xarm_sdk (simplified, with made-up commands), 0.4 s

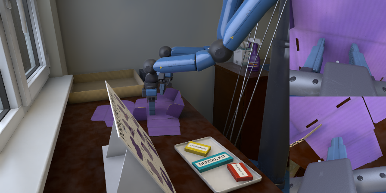R 481 -155 40, 12 13 -98, 92 -40 6, 0. L 550 36 15, 1 0 -100, -5 -100 0, 50. Base. Camera 596 1161 503, -1 -94 -34, -100 3 -5
right.set_servo_cartesian([480.7, -154.7, 39.9, 176.4, -9.8, 67.1])
right.set_gripper_position(0)
left.set_servo_cartesian([550.3, 36.2, 14.9, -180.0, -0.8, -3.0])
left.set_gripper_position(455)
base.move(0.0, 0.0, 0.0)

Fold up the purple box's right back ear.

right.set_servo_cartesian([535.3, -177.9, 42.9, 180.0, -5.6, 31.2])
left.set_servo_cartesian([549.5, 35.9, 5.8, -180.2, -0.8, -3.2])
